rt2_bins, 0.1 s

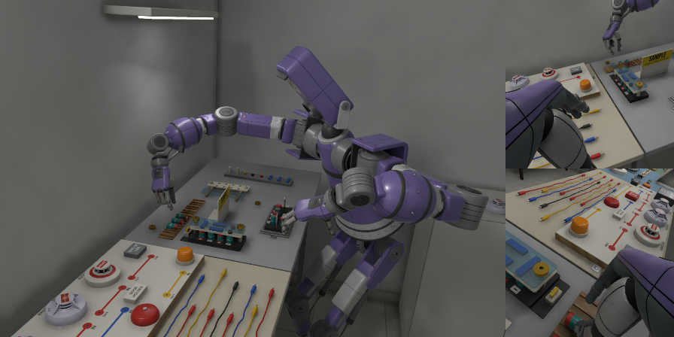R 581 -246 926, -30 2 -95, 47 87 -13, 14, tips 15 26 124, 15 67 126, 6 43 74, -10 40 66. L 361 297 1062, -27 -32 -91, -76 64 0, 96, tips 15 12 123, 21 -106 124, 4 -106 125, -13 -107 122. Base. Camera 946 1103 1582, -42 -84 -35, -90 43 5

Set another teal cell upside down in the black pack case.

0 130 128 118 136 130 120 217 128 128 128 128 128 128 128 128 128 128 128 128 128 128 128 128 128 128 0 128 128 128 128 128 128 128 128 128 128 128 128 128 128 128
